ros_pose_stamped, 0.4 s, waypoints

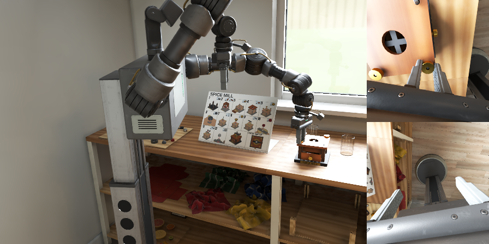R 318 -19 469, 0 0 -100, 0 -100 0, 110. L 653 284 111, 0 0 -100, -63 -77 0, 23. Base. Camera 403 -1285 755, -19 93 -33, 98 18 -6
right_pose: {position: {x: 0.3177, y: -0.0190, z: 0.4692}, orientation: {x: -1.000, y: 0.001, z: 0.000, w: 0.001}}
right_gripper: {position: 0.1100}
left_pose: {position: {x: 0.6526, y: 0.2838, z: 0.1107}, orientation: {x: 0.942, y: -0.337, z: 0.000, w: 0.000}}
left_gripper: {position: 0.0232}
base: {forward: 0.0000, left: 0.0000, turn_left: 0.000}

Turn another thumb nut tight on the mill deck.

right_pose: {position: {x: 0.3165, y: -0.0191, z: 0.4681}, orientation: {x: -1.000, y: 0.000, z: 0.000, w: 0.000}}
left_pose: {position: {x: 0.6523, y: 0.2848, z: 0.1105}, orientation: {x: 0.821, y: -0.572, z: 0.000, w: 0.000}}
left_gripper: {position: 0.0000}
